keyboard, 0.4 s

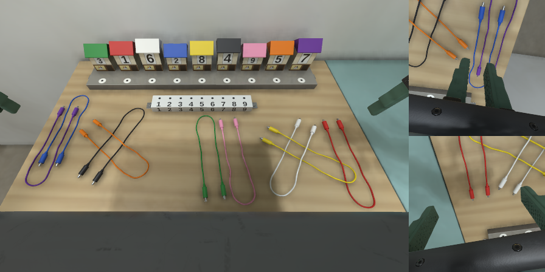R 392 261 215, -1 100 7, -100 0 -7, 110. L -392 262 218, 1 100 8, -100 0 8, 20. Base. Head 0 60. Camera 445, 0 87 50, 100 0 0

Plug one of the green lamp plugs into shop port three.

L> d25 f5 s2 k3 q1
